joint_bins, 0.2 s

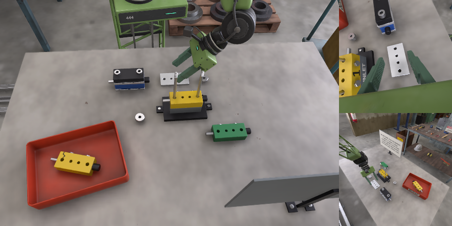R joints -17 33 118 -45 60 -32, 690 42 41, -8 -67 -74, -99 12 0, 60. Torso joints 631. Base. Camera 1205 -108 638, -52 13 -85, 21 98 3

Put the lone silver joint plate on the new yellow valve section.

128 130 129 127 126 130 146 128 128 128 128
